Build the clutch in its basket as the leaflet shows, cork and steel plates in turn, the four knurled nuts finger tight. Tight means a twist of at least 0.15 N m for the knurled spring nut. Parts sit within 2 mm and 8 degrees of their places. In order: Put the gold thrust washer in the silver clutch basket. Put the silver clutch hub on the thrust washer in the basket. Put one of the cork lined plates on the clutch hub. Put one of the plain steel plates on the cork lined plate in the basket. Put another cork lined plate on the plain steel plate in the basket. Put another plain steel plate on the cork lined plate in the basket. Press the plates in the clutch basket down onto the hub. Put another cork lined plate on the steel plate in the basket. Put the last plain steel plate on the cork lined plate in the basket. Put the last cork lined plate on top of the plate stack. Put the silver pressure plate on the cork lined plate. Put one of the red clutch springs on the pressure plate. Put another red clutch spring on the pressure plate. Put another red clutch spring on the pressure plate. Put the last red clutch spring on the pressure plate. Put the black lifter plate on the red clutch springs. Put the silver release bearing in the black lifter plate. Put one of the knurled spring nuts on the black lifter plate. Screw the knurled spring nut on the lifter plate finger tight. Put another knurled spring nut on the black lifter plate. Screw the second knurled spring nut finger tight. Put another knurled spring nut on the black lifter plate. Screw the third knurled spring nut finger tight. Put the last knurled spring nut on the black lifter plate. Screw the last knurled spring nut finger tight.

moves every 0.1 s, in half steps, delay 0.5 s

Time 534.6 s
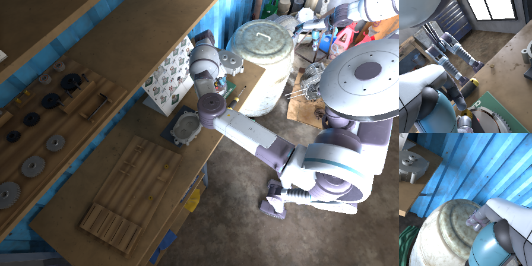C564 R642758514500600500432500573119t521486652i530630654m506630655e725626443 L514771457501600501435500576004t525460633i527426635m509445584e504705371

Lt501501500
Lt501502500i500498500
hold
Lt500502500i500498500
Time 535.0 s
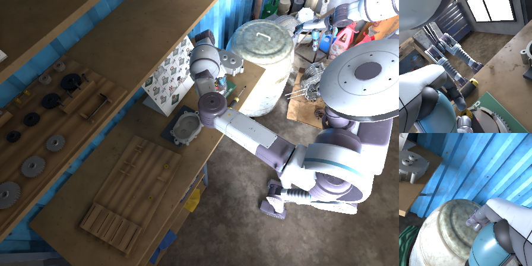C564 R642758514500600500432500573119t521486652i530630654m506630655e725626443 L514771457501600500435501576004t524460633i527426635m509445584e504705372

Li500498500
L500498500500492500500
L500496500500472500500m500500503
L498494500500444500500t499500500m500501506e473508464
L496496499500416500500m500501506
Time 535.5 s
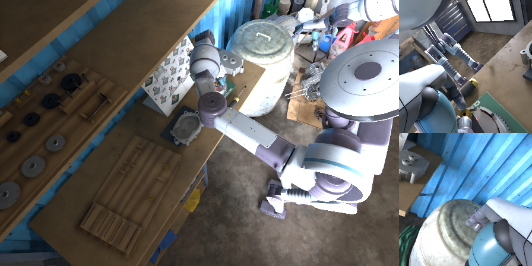C564 R642758514500600500432500573119t521486652i530630654m506630655e725626443 L514771457501600500435501576007t525461633i527424635m509445584e504705372

L494496499500396500500t499499500m500500505e441518411
L496500499502388500500
L496498499504386497500e433510380
L496498499504386497500m500500501
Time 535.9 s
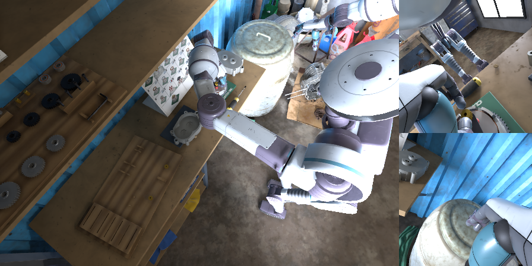C564 R642758514500600500432500573119t521486652i530630654m506630655e725626443 L514771457500600499426501567008t525463633i527422635m509445586e503706371

L495496497504390497500e448488381
L499500496504402497500
L499498496506412499500e468462416
L500498498506422499500
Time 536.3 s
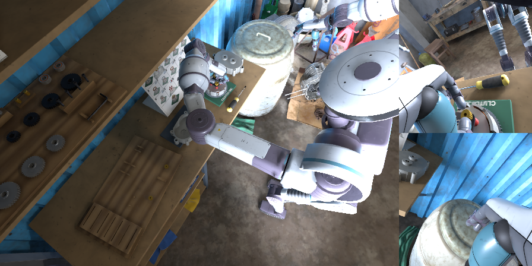C564 R642758514500600500432500573119t521486652i530630654m506630655e725626443 L513771457499600499400499500008t524462633i527422635m509446592e493709355

L500498498504434499500e485444454
L500500498504440499500e493424475
L500498500504442499500e500410488
L500498498502444500500
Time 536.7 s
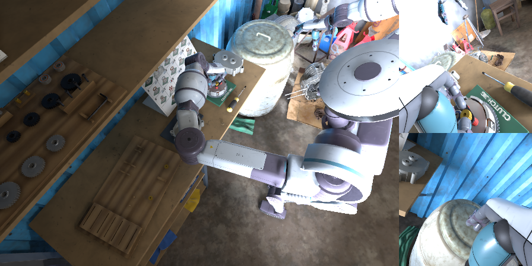C564 R642758514500600500432500573119t521486652i530630654m506630655e725626443 L513771457499600498421498438007t524462633i527422635m509446593e483706334

L501498496500444500500e501468494
L501500496500446502500e496520489
L499502496502446502500e494558489
L498502498500434502500e498590498
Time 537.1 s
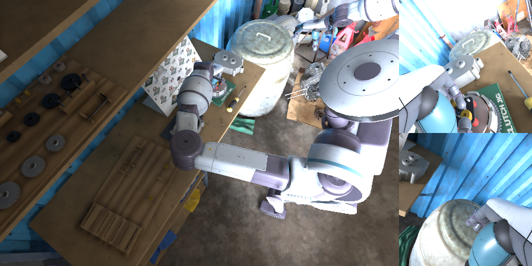C564 R642758514500600500432500573119t521486652i530630654m506630655e725625443 L512771456500600500465500406007t524462633i527422635m509446593e480694325

L498502498500416502500e503598514
L502500498500404502500
L504498499501394504500
L504496501499390504500e532518596
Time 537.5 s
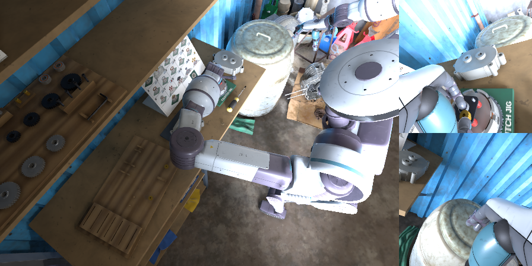C564 R642758514500600500432500573119t521486652i530630654m506630655e725626443 L513771456501600499499499400007t524462633i527422635m509446593e480687323

L504500499497388505500
L504500499497386505500e549514613
L506502501494386503500e554470620
L504498501494396503500e553440610
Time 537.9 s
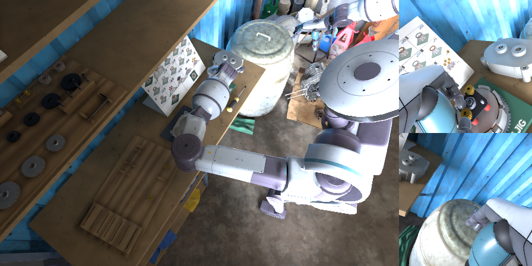C564 R642758514500600500432500573119t521486652i530630654m506630655e725626443 L512771455502600500560499420007t524462633i527422635m509446593e480703326

L504500501495416505500e546466585
L504504499496442503500
L502504500496472501500
hold
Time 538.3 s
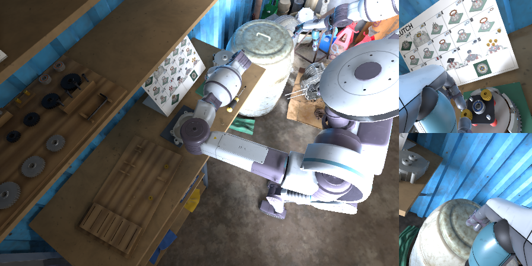C564 R642758514500600500432500573119t521486652i530630654m506630655e725626443 L513771455501600502599499488007t524462633i527422635m509446593e487709344

hold
hold
Lt500498500i500503500
Lt500495500i500505500
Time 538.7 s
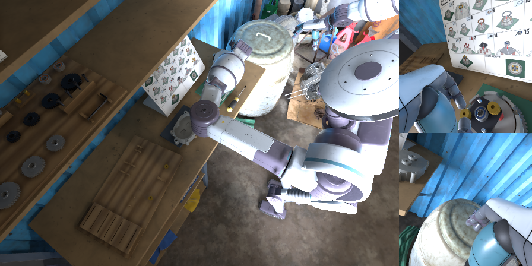C564 R642758514500600500432500573119t521486652i530630654m506630655e725626443 L514772455500600500592500540007t524462633i527422635m509446593e496703361

Li500505500
Lt500499500i500499500
Lt501499498i501503498m500500499
Lt501498498i501504498m500500497
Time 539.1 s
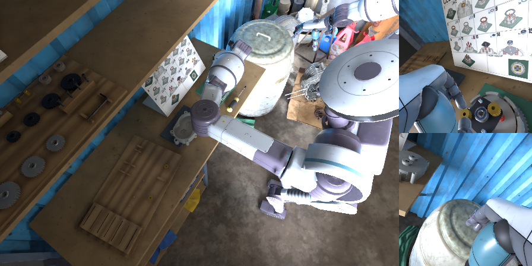C564 R642758514500600500432500573119t521486652i530630654m506630655e725626443 L513771455500600499591501541007t524462633i527422635m509446593e496704362

L500502500500508500500t501497498m500500496
L498500500500528500500t500497499m500500496e487464482
L498500500500554500500m500500497e478432467
L498502498502584500500m500500498e465432441
L498502498502604498500t500497499i500504498m500500498e451468411
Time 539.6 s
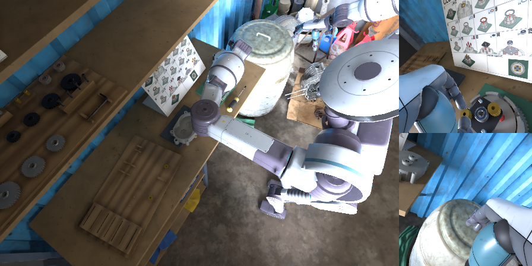C564 R642758514500600500432500573119t521486652i530630654m506630655e725626443 L513771455500600499591501541005t524460634i527424636m509446593e496703362

L496502499500612498500t500496499m500500498
L496502499502612498500i501505498m500500498e452490391
L496502501502612498500t500495499i501506498m500500497
L496502501502608498500t500495498i501507497e466490401
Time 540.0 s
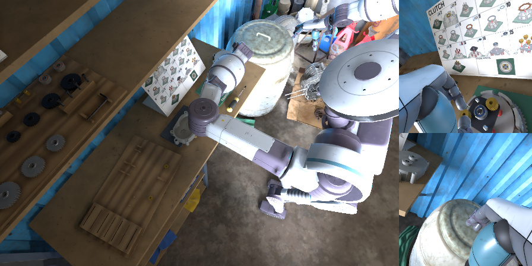C564 R642758514500600500432500573119t521486652i530630654m506630655e725626443 L513771455499600499599501515004t524459633i527425635m509446588e494697359

L496502501504598497500
L498502500503586495500t500494498m500499498e483492440
L498502500501576496500t500493497i501508496m500499497
L498502502502566498500e496486480
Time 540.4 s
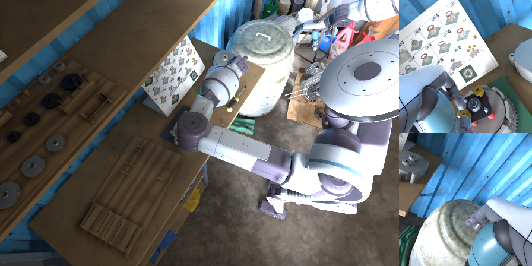C564 R642758514500600500432500573119t521486652i530630654m506630655e725626443 L513772455499600499580500440003t524459633i527425635m509446585e485691341

L498502502502560498500
L498502502502558498500t501492497i502509496m500500498
L498502502501558496500
L498502502501558496500e497578496
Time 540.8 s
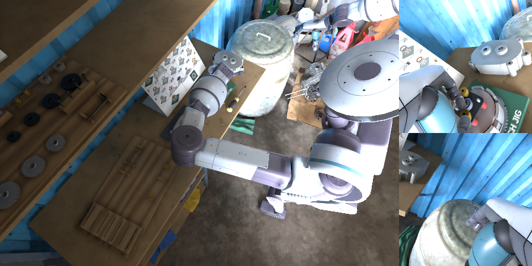C564 R642758514500600500432500573119t521486652i530630654m506630655e725626443 L512772456499600499525499403004t524459633i526425635m509445582e480688326

Re498498500 L500502502500558498500e500610502
L500502500500558498500e508620513
L500504502500566498500e518610533
L500504502500578498500
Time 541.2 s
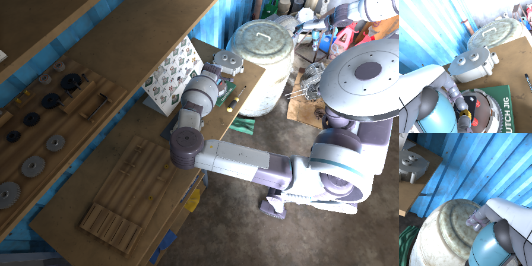C564 R642758514500600500432500573119t521486652i530630654m506630655e725626443 L512771456499600500482500402004t524459633i527425636m509444580e480687324

L502504502498590500500
L503504504498602500500
L504504501498610500500e548500617
L504504501496612501500
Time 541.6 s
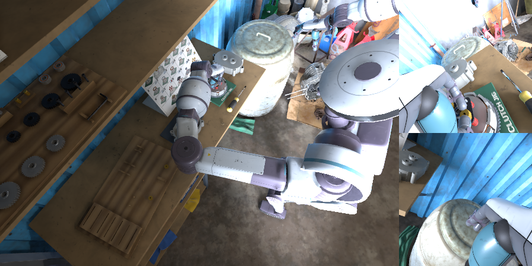C564 R642758514500600500432500573119t521486652i530630654m506630655e725626443 L512771456500600501448500414004t525459633i527425636m509445579e480706324

L504502501496612501500e559462623
L504502501496612501500e562446615
L504502499496606503500
L504502499496586503500e548468573
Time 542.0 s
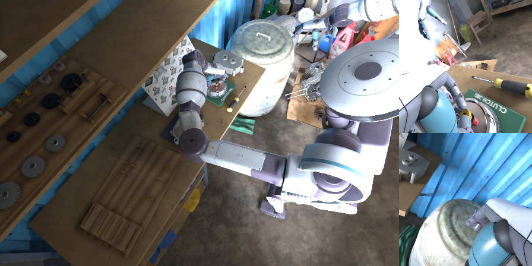C564 R642758514500600500432500573119t521486652i530630654m506630655e725626443 L513771457500600502405501470003t525459633i527425636m509445579e486717338

L502502500496560503500
L500502500496532503500
hold
hold
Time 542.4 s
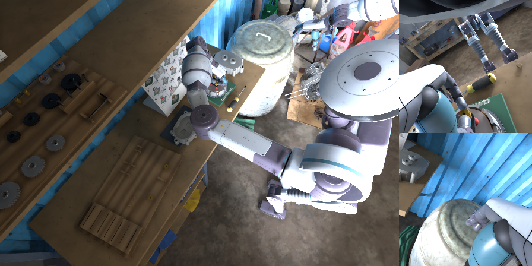C564 R642758514500600500432500573119t521486652i530630654m506630655e725626443 L513771457502600502412501547004t525459633i527425636m509445579e497711361

Lt500493498i501508496
Lt500497499i501504498
Lt500501500i500499500
hold
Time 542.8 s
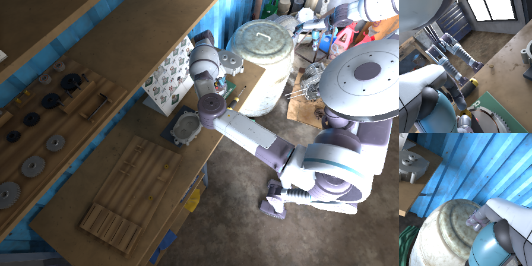C564 R642758514500600500432500573119t521486652i530630654m506630655e725625443 L514771457502600500435501576004t525459633i527425636m509445579e504707371

hold
Lt500502500i500498500
Lt500503500i500498500
Li500498500
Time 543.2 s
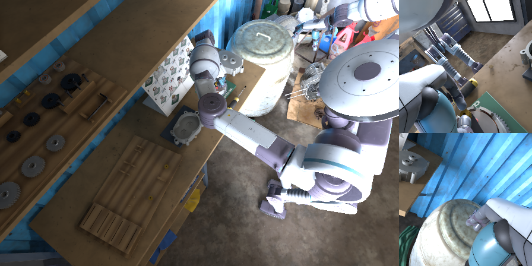C564 R642758514500600500432500573119t521486652i530630654m506630655e725625443 L514771457501600500435501576004t525459633i527425636m509445579e504706372

Lt500501500m500501505
L500498500500484500500i499499499m500500507
L500494500500462500500m500500507
L498494500500432502500i499500500m500500508e467512453
L496496499500406500500m500500506e450514426
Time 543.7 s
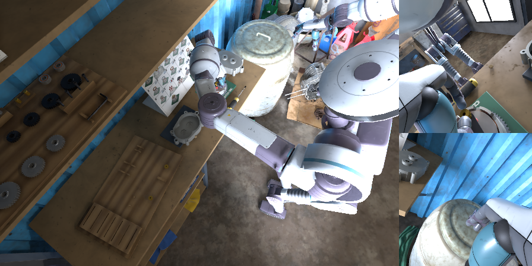C564 R642758514500600500432500573119t521486652i530630654m506630655e725625443 L514772457501600499435501576006t525460633i527423636m509445579e504707372

L494498499502392500500t499500500m500501505
L493502497502388498500e434520386
L496500499504386497500
L496498499504386497500m499500501e442500374
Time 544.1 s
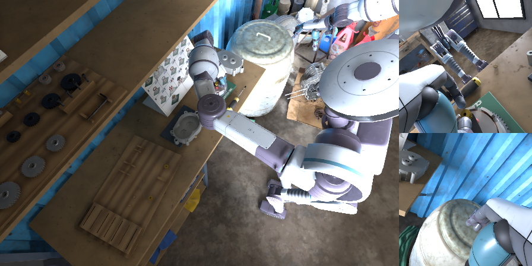C564 R642758514500600500432500573119t521486652i530630654m506630655e725625443 L514771457501600499426501568008t525462633i526421635m509445585e503708370

L498498498504394497500
L497496496506406499500e462474403
L499498496506416499500
L500498498506426499500e479450441
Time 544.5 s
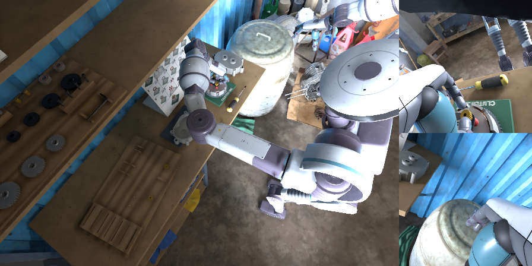C564 R642758514500600500432500573119t521486652i530630654m506630655e725626443 L513771457499600499401499513008t524462633i526422636m509446592e492711353

L500498498504436499500e487428464
L500498498502440500500
L500500498502442500500
L502502498502442500500e497478486
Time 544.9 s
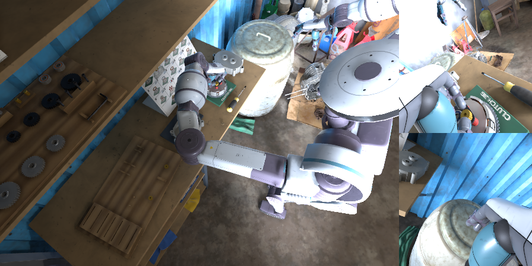C564 R642758514500600500432500573119t521486652i530630654m506630655e725626443 L512771457499600498425499434008t524462633i526422636m508446593e482708332

L501500496502442502500e497524486
L499500496502440502500e498562490
L498500498500436502500e500566498
L500502498500426502500
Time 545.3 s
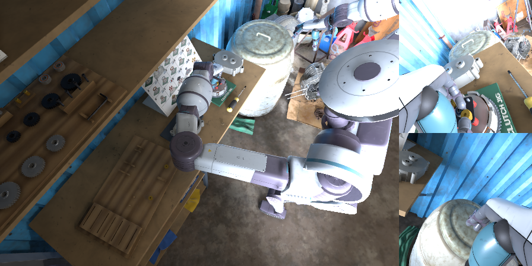C564 R642758514500600500432500573119t521486652i530630654m506630655e725625443 L512771456500600499460499408008t524462633i526422636m508446593e479694324

L500498500501420504500
L502498500501408504500e517512560
L504502499498396502500
L506500499498390502500e534514599
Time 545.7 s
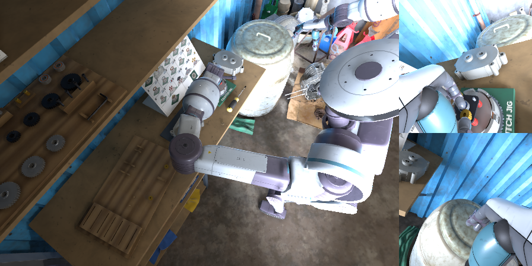C564 R642758514500600500432500573119t521486652i530630654m506630655e726626443 L512771456501600500506500400008t524462633i526422636m508446593e479697321

L506500499497388505500
L504498501497388505500e549498615
L506502501496388503500e554450618
L504500501495404505500e551428600
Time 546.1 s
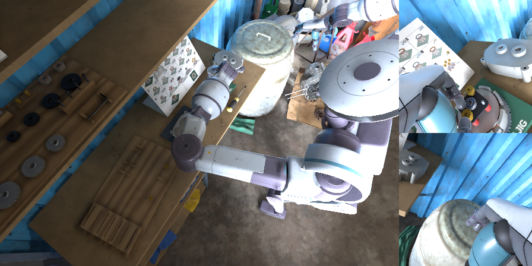C564 R642758514500600500432500573119t521486652i530630654m506630655e725625443 L512771455501600500559500419008t524462633i526422636m508446593e480704327

L504500501494426503500e545464577
L502504500496454503500
hold
L498500498498496500500
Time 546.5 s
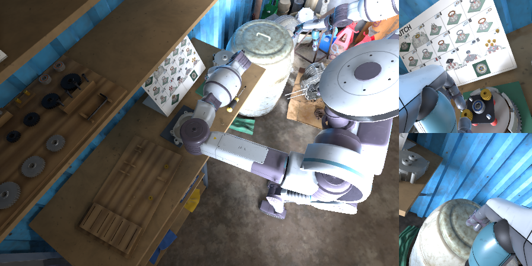C564 R642758514500600500432500573119t521486652i530630654m506630655e725626443 L513771455501600501597499476008t524462633i526422636m508446593e488708347

hold
Li500501500
Lt500496501i500505500
Li501505500
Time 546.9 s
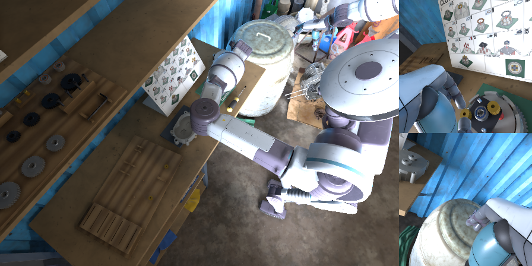C564 R642758514500600500432500573119t521486652i530630654m506630655e725626443 L514771455500600500593500537008t524462633i526422636m508446593e496700361

Lt500496500i501506499
Lt500499499i500502499
Lt501498498i501503498m501500498
Lm501500496
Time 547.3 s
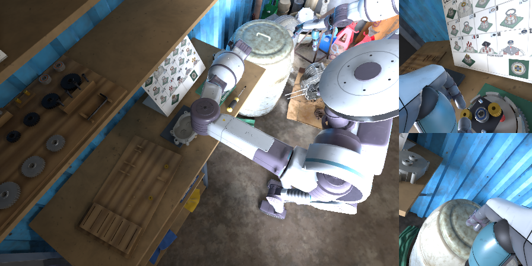C564 R642758514500600500432500573119t521486652i530630654m506630655e725626443 L513772455500600500591500541007t524462633i526422636m508446593e496701362

L500502502500516500500t501496498i501504498e495484493
L500500502500538500500m500500496e486448480
L498500500500568500500e474432458
L496502499500594500500
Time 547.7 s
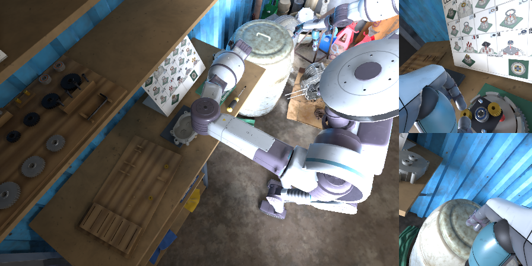C564 R642758514500600500432500573119t521486652i530630654m506630655e725626443 L513772455500600500591500541004t524460634i527425636m508446593e496700362

L496502499500608498500m500500499
L496502501502612498500
L496502503502612498500e454492393
L498502502502612498500e461492395
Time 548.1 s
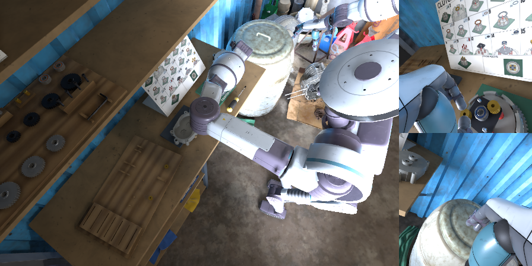C564 R642758514500600500432500573119t521486652i530630654m506630655e725626443 L513772455499600499596501530004t524460633i527425635m509446589e495696361

L498502502502604498500
L498502502503590495500e479496431
L500502502503582495500
L500502502501570496500e492490469
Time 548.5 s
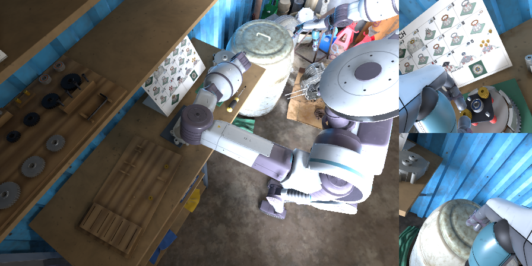C564 R642758514500600500432500573119t521486652i530630654m506630655e725626443 L513772455499600499591500459004t524460633i527425635m509446587e487688344

L500502502501560496500
L500502502501556496500e499500492
L498502502502554498500
L500500502502554498500
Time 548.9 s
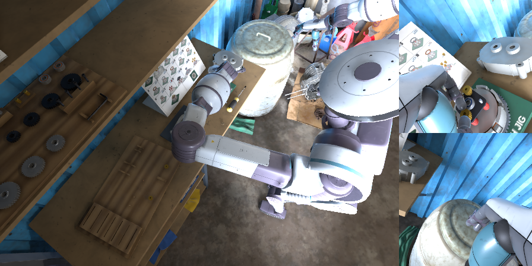C564 R642758514500600500432500573119t521486652i530630654m506630655e725626443 L512772455498600499540500408003t524460633i527425635m509446587e481686328

L502502502500556498500e495588497
L500502502500556498500
L500504500500556498500t501495498i501505498m500500498
L500502502500564498500
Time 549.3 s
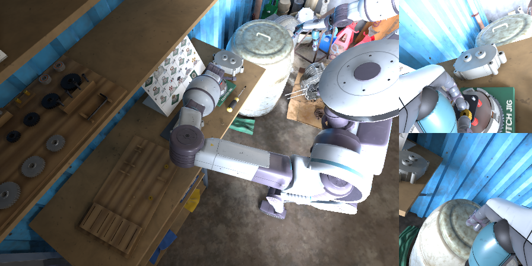C564 R642758514500600500432500573119t521486652i530630654m506630655e725626443 L512772456499600500499500400004t524460633i527425635m509446587e480684324

L502502502498576500500t501494498i501506498m500499497
L502504502498584500500e526542575
L502504502498596500500t501493497i501507497m500499497
L502504502498606500500e547514611
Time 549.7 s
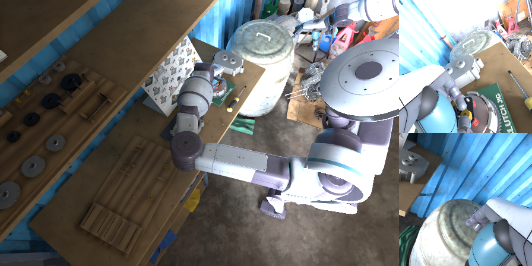C564 R642758514500600500432500573119t521486652i530630654m506630655e726626443 L513772456500600501456501410004t524460633i527426635m509446586e480697324

L504504501496612501500t502491497i501508497m500500497
L504504501496614503500e563486625
L504504501496614503500
L502504500496608503500e565474600
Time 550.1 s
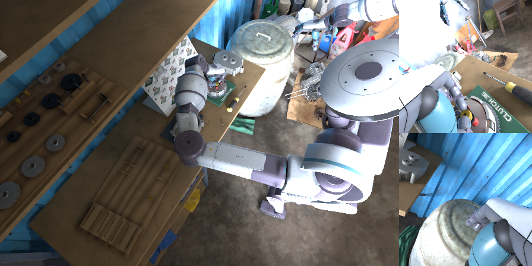C564 R642758514500600500432500573119t521486652i530630654m506630655e726626443 L513771457500600501417501444004t524460633i527426635m509445584e483709333

L502504500497588505500m500499499
L502504500497562505500
L500504498497534505500
hold
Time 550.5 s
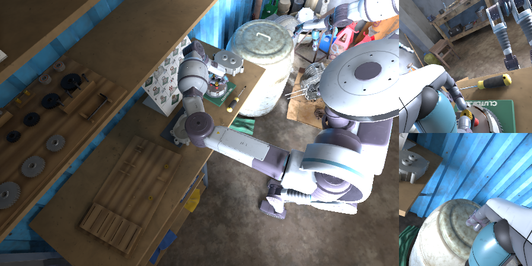C564 R642758514500600500432500573119t521486652i530630654m506630655e725626443 L513771457502600502402501518004t524460633i527426635m509445580e493710356

L498504500
hold
Lt501494497i501506498
Lt500498499i500502499
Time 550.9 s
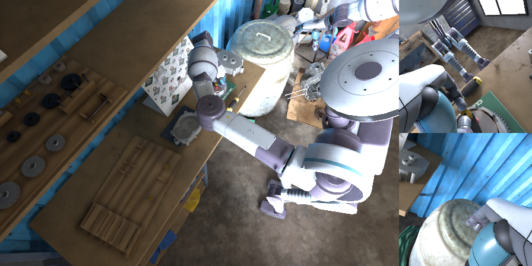C564 R642758514500600500432500573119t521486652i530630654m506630655e725626443 L514771457502600501431500573004t524459633i527426635m509444579e503706370

Lt500501500i500499500
hold
Lt500502500i500498500
hold
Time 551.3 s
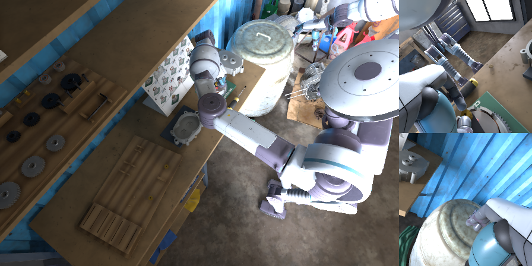C564 R642758514500600500432500573119t521486652i530630654m506630655e725626443 L514771457501600500435500576004t524460634i527426635m509444579e504706372

Lt500503500i499497500
Lt500501500
L500498500498494500500
L500496500498476500500i500499500m500501506
L498496500500450500500m500500507e476504470
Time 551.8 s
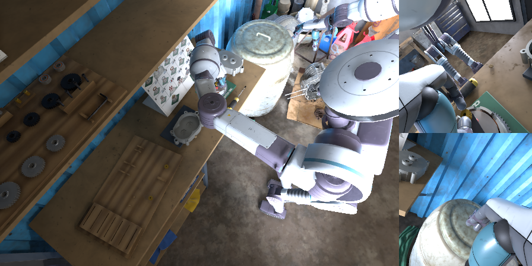C564 R642758514500600500432500573119t521486652i530630654m506630655e725626443 L514772457501600500435500576006t524461633i527425635m509444579e504706372

L494498501502420500500m500500507
L494498501502400500500m500500507e444516415
L494500499502390500500t500499500m500501506
L496496499502386498500m500501505e434512382
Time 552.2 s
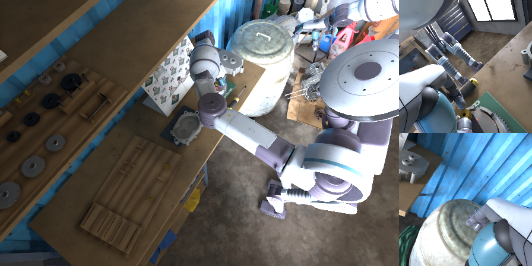C564 R642758514500600500432500573119t521486652i530630654m506630655e725626443 L514772457501600500434501575009t524463633i526422635m509444579e504706372

L495498497502386498500
L495498497504390497500e446490380
L497498496506400497500
L499498496506410499500
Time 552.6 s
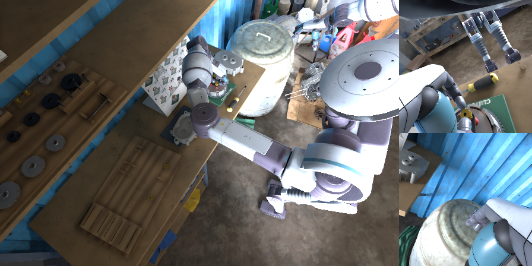C564 R642758514500600500432500573119t521486652i530630654m506630655e725626443 L514771457499600499406500534009t524462633i526422635m509444588e497708362

L500498498504420499500e477454431
L500498498504430499500
L500498500504438499500e490424469
L502502498504442499500e497414484
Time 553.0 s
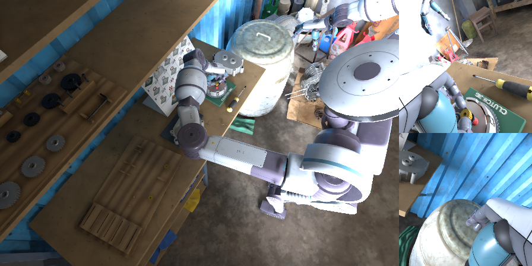C564 R642758514500600500432500573119t521486652i530630654m506630655e725625443 L513771457499600498410498456008t524462633i526421635m509445592e485708339

L500498498502444500500
L499498496502444500500e501460492
L501502496500444502500e496514489
L499502496500446502500e494552489
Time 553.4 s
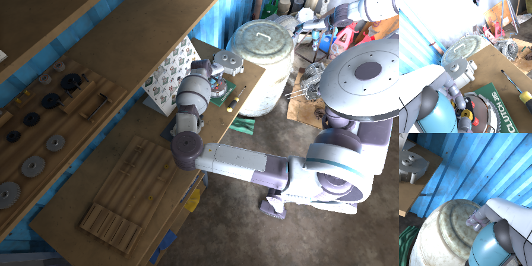C564 R642758514500600500432500573119t521486652i530630654m506630655e725626443 L512771456500600499454499411008t524462633i526421635m509445592e480699326

L498498498500438502500e497580494
L498502498500422502500e501602508
L500500500500406502500
L502500500501396504500
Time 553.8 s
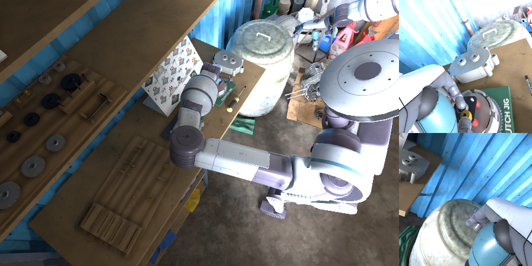C564 R642758514500600500432500573119t521486652i530630654m506630655e725625443 L513771456501600500493500400008t524462633i526421635m509445592e480685324

L502498500499390504500e531518592
L506500499497386505500
L504500501497386505500e547520613
L506502501496388503500e552482617
